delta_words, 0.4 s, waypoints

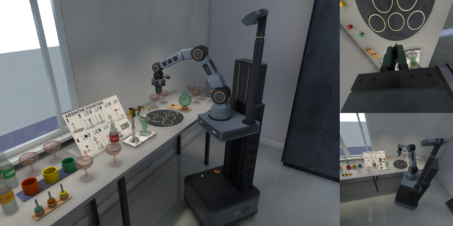R -97 569 1711, -2 100 -1, 80 1 -59, 10. Base. Camera 811, -1 40 92, 100 2 0

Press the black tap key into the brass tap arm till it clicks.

R left 59 up 48 near 150 ccw 1 close 10 B500500500
